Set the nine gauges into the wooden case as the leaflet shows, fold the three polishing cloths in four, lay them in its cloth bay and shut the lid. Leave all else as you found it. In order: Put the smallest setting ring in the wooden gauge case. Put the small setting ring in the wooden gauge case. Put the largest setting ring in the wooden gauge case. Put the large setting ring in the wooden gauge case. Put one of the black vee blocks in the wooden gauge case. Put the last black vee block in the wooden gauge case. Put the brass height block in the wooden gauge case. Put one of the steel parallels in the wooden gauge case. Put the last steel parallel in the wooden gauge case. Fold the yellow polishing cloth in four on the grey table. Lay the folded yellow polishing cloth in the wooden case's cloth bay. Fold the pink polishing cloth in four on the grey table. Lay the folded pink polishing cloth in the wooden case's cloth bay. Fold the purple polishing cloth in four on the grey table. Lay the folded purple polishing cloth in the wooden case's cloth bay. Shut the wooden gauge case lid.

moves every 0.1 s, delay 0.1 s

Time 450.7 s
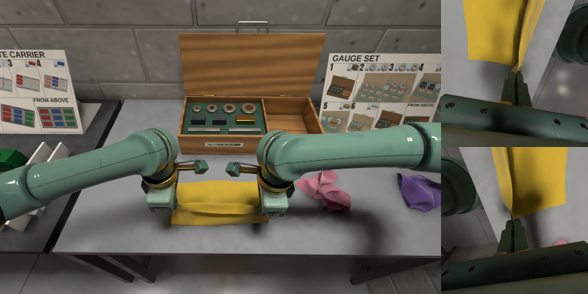C550 R525629304499600500500500600002e596560294 L469631309501600499499499400002e401582284 E500550

R500507517 L500509517
R500507516 L500510516
R500508516 L500512516
R501510516 L500514516
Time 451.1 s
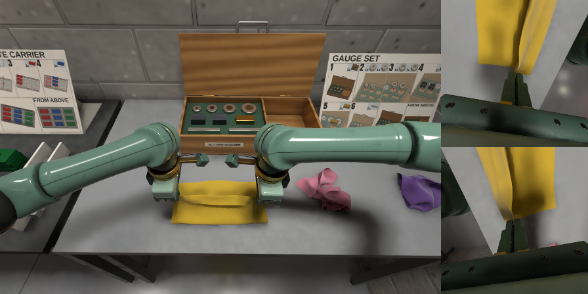C550 R525632311499600500500500600002e594562295 L469635316501600499499499400002e404584284 E500550

R501512516 L500515515
R501513516 L501515513
R500515515 L500516512
R500516514 L500516510
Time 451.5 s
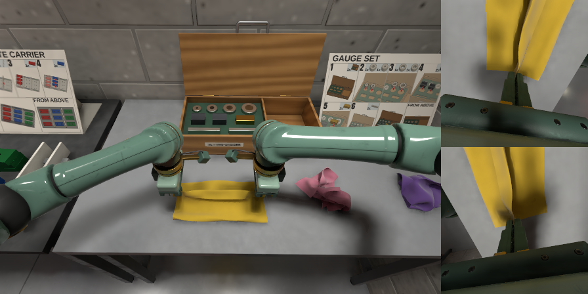C550 R525638319499600500500500600002e592565295 L469642323501600499499499400002e408587284 E500550

R500517511 L500516508
R501516509 L500514506e507509496
R500515507 L500509503
R500514506 L500503501
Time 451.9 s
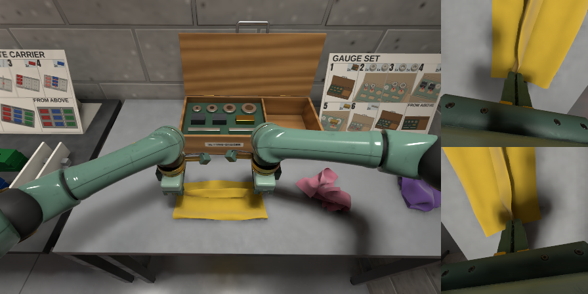C550 R525645323499600500500500600002e589569294 L469648326501600499499499400002e410590282 E500550

R501509504
hold
hold
hold
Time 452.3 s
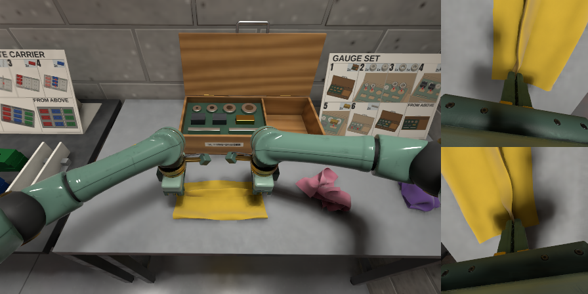C550 R525648324498600500500500600002e588571294 L469648326501600499499499400002e410590282 E500550

R499496497 L500496497
R499494494 L500493494
R500492492 L499492492
R500493492 L500493492
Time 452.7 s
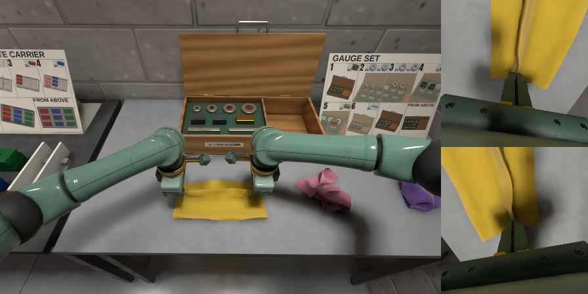C550 R525646322498600500500500600002e590570294 L469646324501600500499500400002e409589282 E500550

hold
R500498498
hold
hold
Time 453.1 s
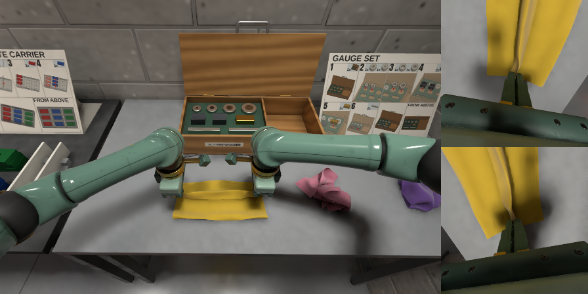C550 R525645321498600500500500600002e590569294 L469645323501600499499499400002e408589282 E500550

R500500500500500500538 L500499499500500500538
hold
hold
hold
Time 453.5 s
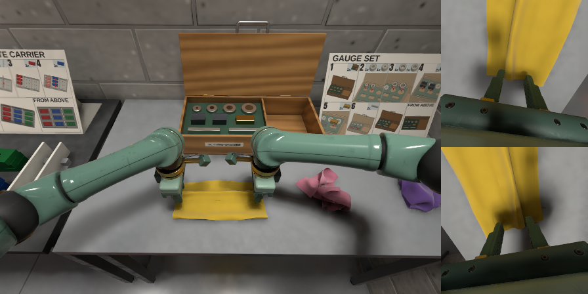C550 R525645321498600500500500600040e590569294 L469645323501600499499499400040e408589282 E500550

R500498500 L500498500
R501490501 L499491502
R502481503 L497482503
R503477504 L497477504
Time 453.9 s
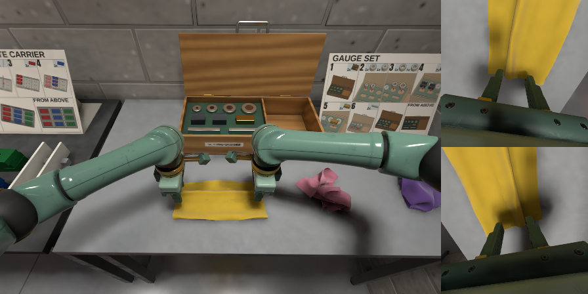C550 R525641322498600500500500600040e591567295 L469641323501600499499499400040e407587283 E500550

R505478503500501500500 L495478503500499500500
R513482500500508500500 L488482500500493500500
R520487496500514499500 L479487496500486501500
R525490494499517499500 L474490494500483501500
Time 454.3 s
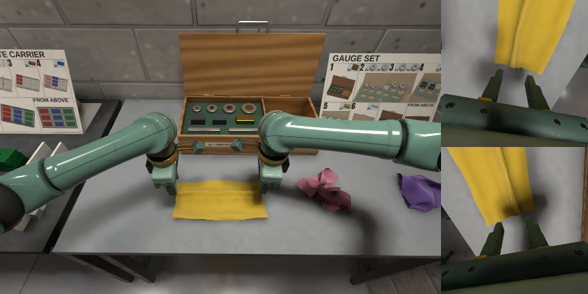C550 R531633322499600500513500599040e596562294 L462633323501600500512500401040e402582284 E500550

R526490494500518500500 L472491493500482501500
R526490495500519500500 L473490494500482500500
R526491494499519499500 L474490494499482500500
R526490494499518499500 L473490494499482501500
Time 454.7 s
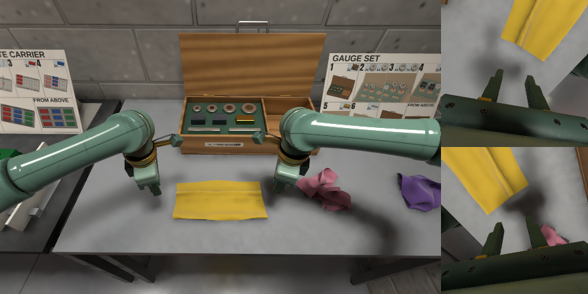C550 R541630320499600500537500593040e605558289 L452630321501600500534500406040e392578280 E500550

R524491495500517500500 L474491495500483501500
R515494497500511500500 L484494496500490500500e489496491
L494498498500496500500
R501500500
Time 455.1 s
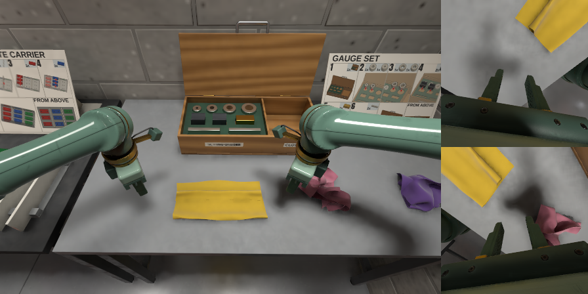C550 R548627319500600500551500586040e611555285 L445627320500600500549500413040e387576276 E500550

hold
hold
R500499499
R494503500501497499460 L506503501501503501460
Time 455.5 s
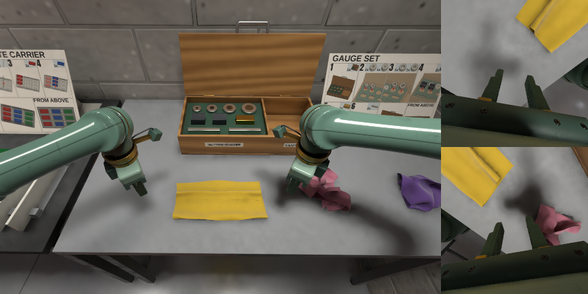C550 R548627319500600500551500586040e611556285 L445628320500600500549500413040e387576276 E500550

R484509502504491499500 L516509503504509501500
R476514503506487498500 L525514504506513501500
R474515503507485498500 L527515504507514502500
R474515503508486498500 L527514504508514502500
